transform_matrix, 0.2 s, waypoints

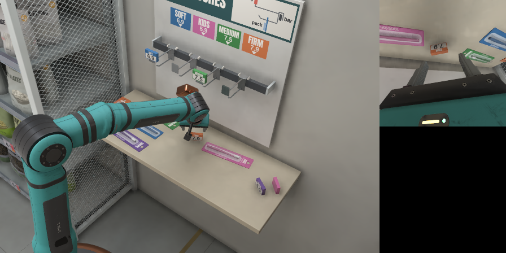R 711 147 97, 31 39 -87, -78 62 0, 74. Camera -11 -777 1111, 46 60 -65, 82 -58 4
matrix: -0.541 -0.782 0.310 0.711 -0.679 0.624 0.388 0.147 -0.497 -0.001 -0.868 0.097; gripper: 0.074

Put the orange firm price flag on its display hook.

matrix: -0.561 -0.761 0.326 0.734 -0.658 0.649 0.383 0.158 -0.503 0.000 -0.864 0.072
